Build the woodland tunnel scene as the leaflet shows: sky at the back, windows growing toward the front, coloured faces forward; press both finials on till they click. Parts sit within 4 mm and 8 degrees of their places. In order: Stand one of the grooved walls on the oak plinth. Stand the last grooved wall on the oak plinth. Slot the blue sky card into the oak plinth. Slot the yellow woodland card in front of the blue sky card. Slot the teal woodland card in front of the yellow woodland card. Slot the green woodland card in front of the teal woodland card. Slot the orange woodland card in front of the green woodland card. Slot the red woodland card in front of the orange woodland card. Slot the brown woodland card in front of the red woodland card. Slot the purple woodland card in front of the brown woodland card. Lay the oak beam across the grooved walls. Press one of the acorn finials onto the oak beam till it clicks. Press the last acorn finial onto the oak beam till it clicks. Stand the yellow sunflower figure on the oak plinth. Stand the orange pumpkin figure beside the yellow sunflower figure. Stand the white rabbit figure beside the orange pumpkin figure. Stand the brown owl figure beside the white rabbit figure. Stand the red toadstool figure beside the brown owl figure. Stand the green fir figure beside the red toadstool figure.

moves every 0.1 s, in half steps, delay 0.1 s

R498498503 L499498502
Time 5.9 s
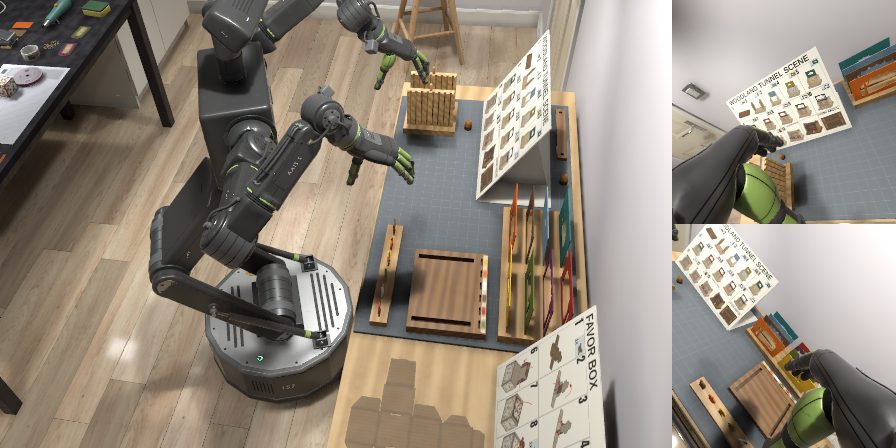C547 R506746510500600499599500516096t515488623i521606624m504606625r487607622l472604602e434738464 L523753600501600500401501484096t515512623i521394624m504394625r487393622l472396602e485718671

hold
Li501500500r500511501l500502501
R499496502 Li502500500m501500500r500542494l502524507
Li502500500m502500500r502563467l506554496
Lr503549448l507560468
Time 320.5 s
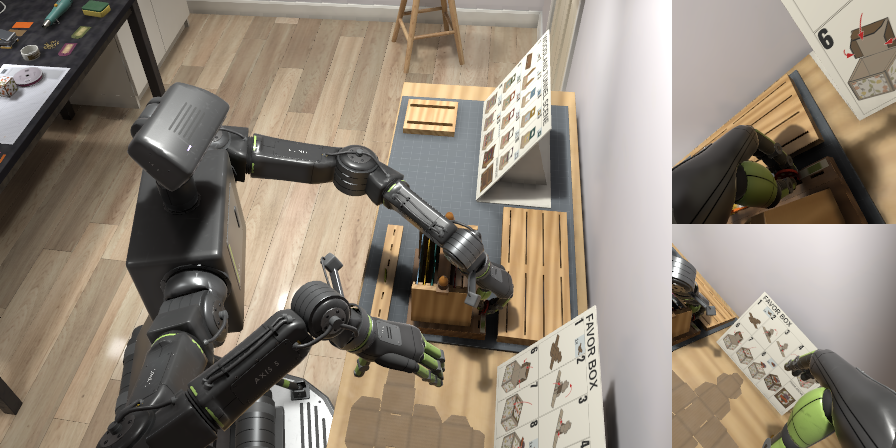C547 R509736391500600499600500507096t515488623i521606624m504606625r487607622l472604602e425703344 L563815474480597512402480501000t515459624i524447625m506446625r490459561l478460555e494754524

L496502502496498502500
L496502505492498501500
L495504506489496502500
L495504506488496503500
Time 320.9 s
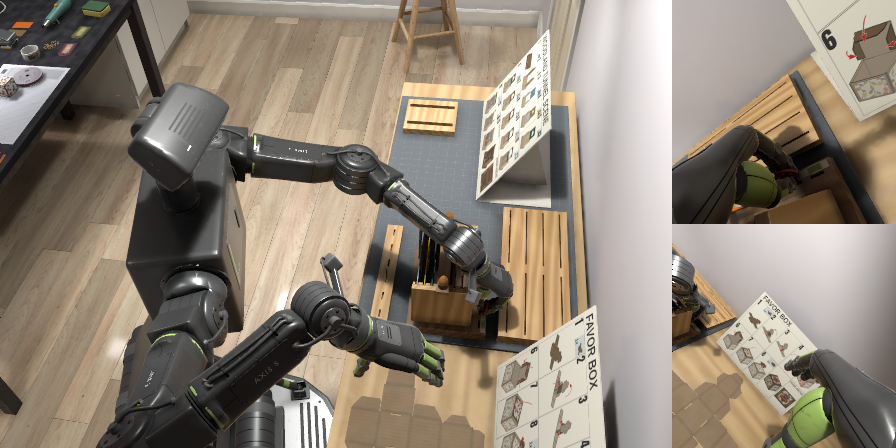C547 R509736391500600499600500507096t515488623i521606624m504606625r487607622l472604602e425703344 L563815474479598506402479500000t515459624i524447625m506446624r490459561l478460555e494754526

L494504505486496505500
L494506505488496503500
L492508507488496503500
L491512508486496505500
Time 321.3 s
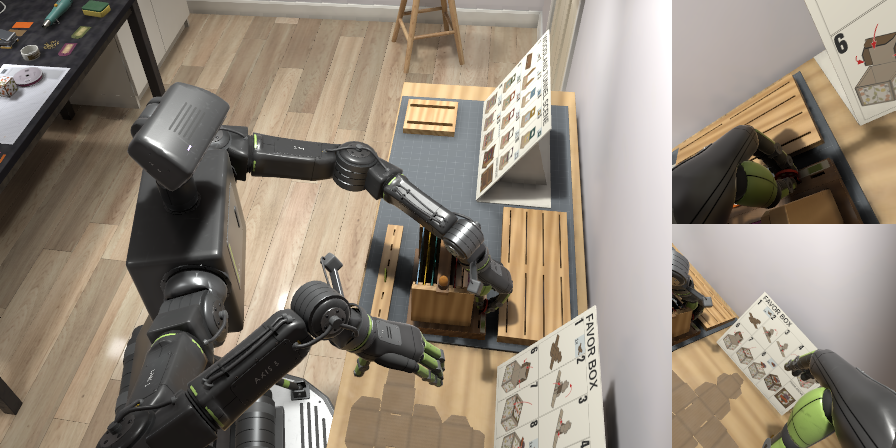C547 R509736391500600499600500507096t515488623i521606624m504606625r487607622l472604602e425703344 L562815475477597498403477499000t515460625i524447625m506446624r490459561l478460555e493756530

L490516510486496505500
L490516510486496505500t501494498i499501500m501501500
L494510508492496504500
hold
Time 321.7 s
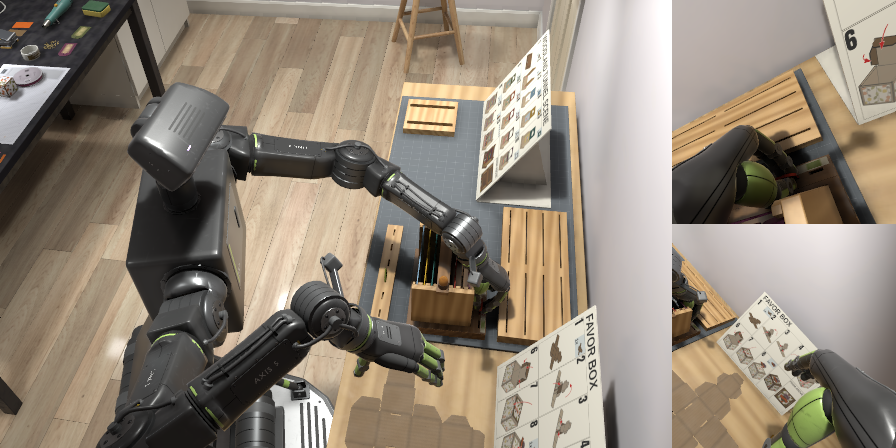C547 R509736391500600499600500507096t515488623i521606624m504606625r487607622l472604602e425703344 L561818476475596489403475499000t515460625i524447625m507445625r490459561l478460555e492758533

hold
Lt501495499i500501500m500501500
Lt500498500
Lt500501500i500499500m500499500
Lt500503500i500497500m500496500
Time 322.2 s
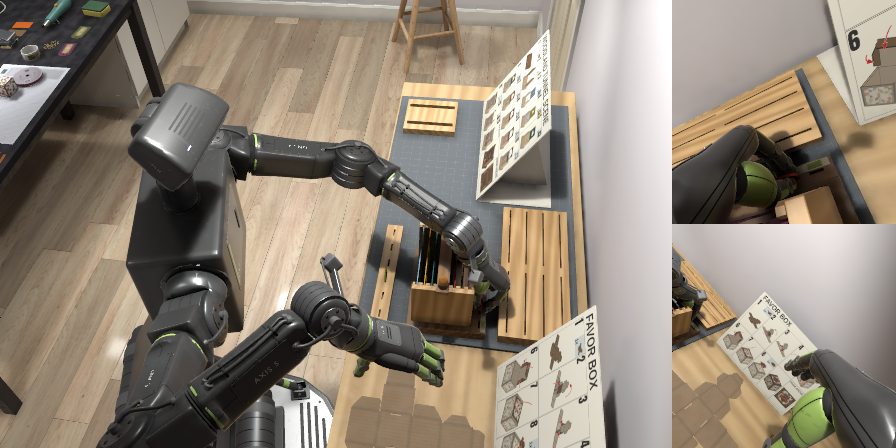C547 R509736391500600499600500507096t515488623i521606624m504606625r487607622l472604602e425703344 L561818476475596489403474498000t515461625i524447626m507445624r490459561l478460555e492758533

Lt500503499i500496499
Li500497500
Li500498500m500500501r500500501l500500501
Lt500501500
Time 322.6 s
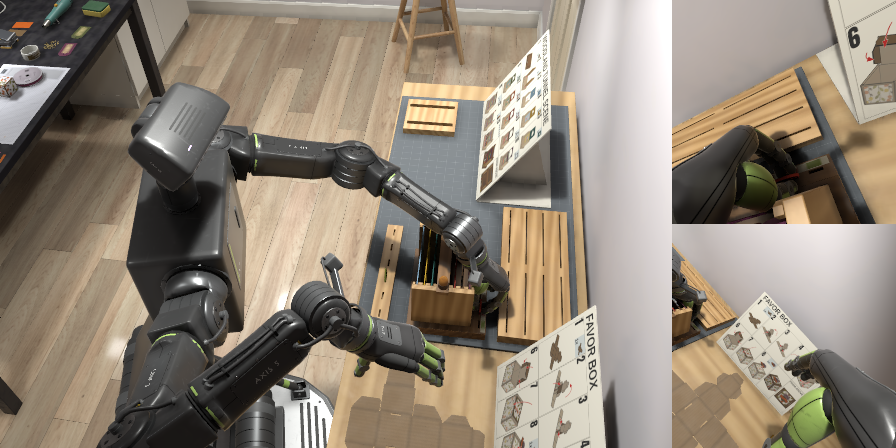C547 R509736391500600499600500507096t515488623i521606624m504606625r487607622l472604602e425703344 L561818476474596489403474498006t515464624i524443625m507442625r490459561l478460555e492758533

L497494500i500499500
L497476500
L499448502r500500501l500500501
L500416503r500500502l500500502
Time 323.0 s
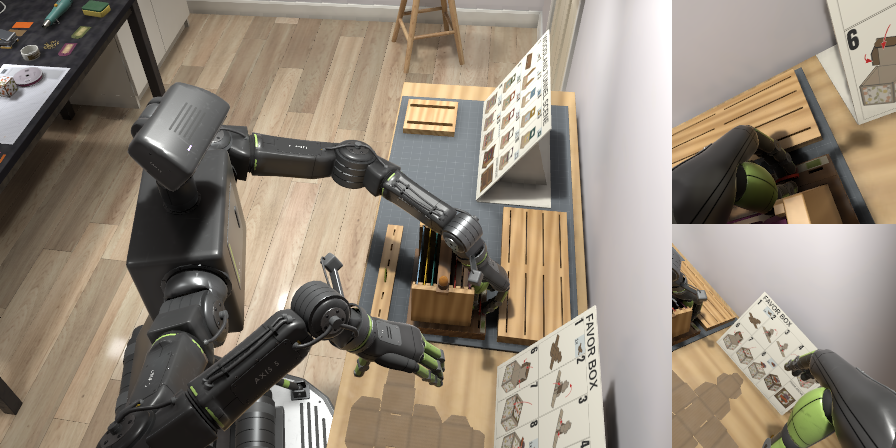C547 R509736391500600499600500507096t515488623i521606624m504606625r487607622l472604602e425703344 L561813476474596489403474498007t515465624i524442625m507442625r490459562l478460556e493756534

L498394503l501501502e510444510
L491384506r500500502l501501502
L479384512501502498500t500504500i500496500m500495500r500500502
L452402524502506494500l500500501
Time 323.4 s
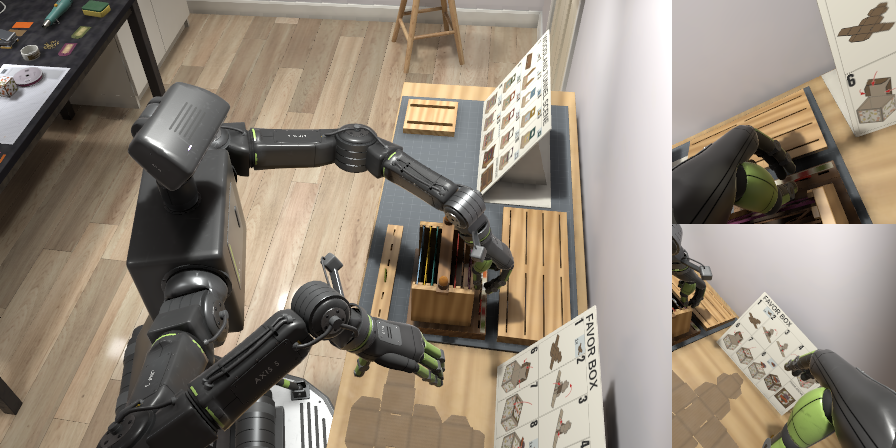C547 R509736391500600499600500507096t515488623i521606624m504606625r487607622l472604602e425703344 L560793477475596489403475498008t515465624i524442625m507442625r490459564l479461558e494745539

L427420538503510490500l500500501
L406452550504512488500r500501501
L394478556505512486500i500499500e463492600
L390492558505514486500
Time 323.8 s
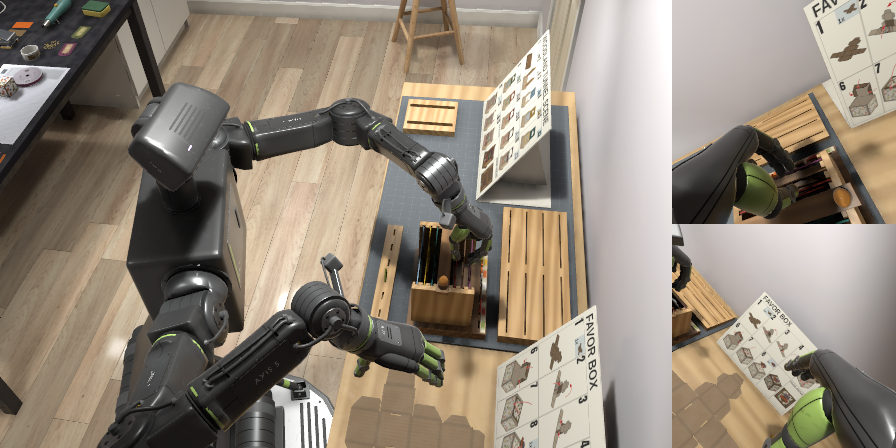C547 R509736391500600499600500508096t515488623i521606624m504606625r487607622l472604602e425703344 L542779486485599494401485505015t515468624i524438625m507437625r490460566l479461559e488741559

L387496558505514486500
L387502555505514486500
L391512553505514486500
L408544546503512490500
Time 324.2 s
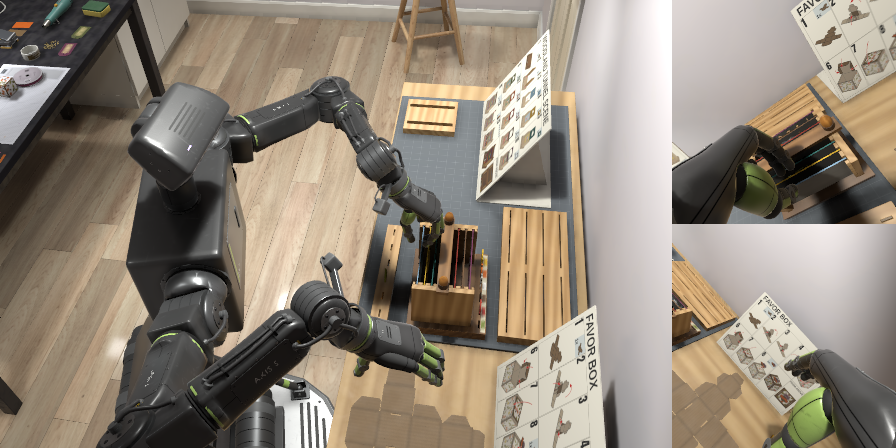C547 R509736391500600499600500507096t515488623i521606624m504606625r487607622l472604602e425703344 L519779498497600499401497515016t515468624i524438625m507437625r490460566l479461559e477742577

L430576538502508491500
L459596522e463546527
L482598507500502500500e478544509
L494580501
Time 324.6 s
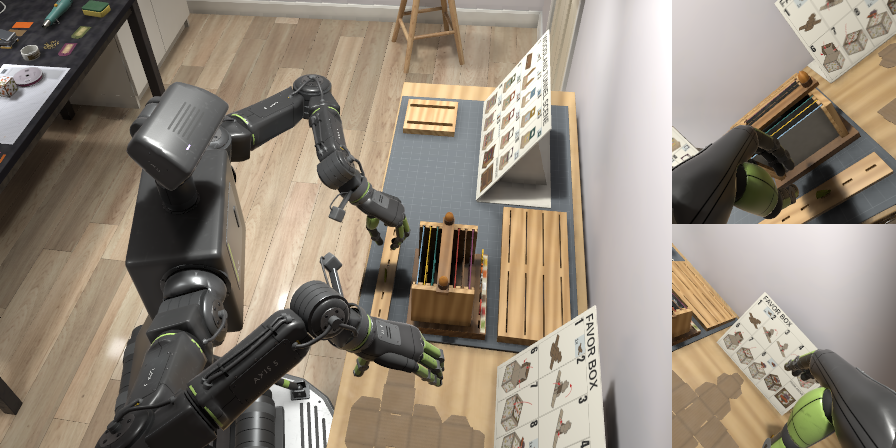C547 R509736391500600499600500507096t515488623i521606624m504606625r487607622l472604602e425703344 L510795503501600500402501518016t515468624i524438625m507437625r490460566l479461559e468752584

L497558500
L497528500
hold
hold
